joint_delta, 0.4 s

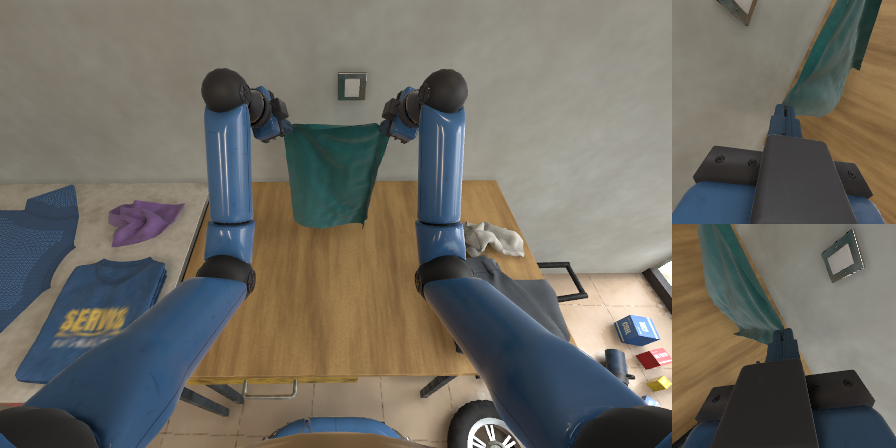R joints -4 45 98 12 -100 -67, 728 -121 1233, 65 25 -72, 76 -29 58, 3. L joints -4 45 97 13 -100 -68, 728 122 1234, 64 -27 -72, -77 -28 -58, 3. Torso joints 732. Base. Head 0 52. Camera 106 0 1652, 62 0 -79, 0 -100 0

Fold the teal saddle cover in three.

R500500500500500500503 L500500501500500500502 B500500500 E499500
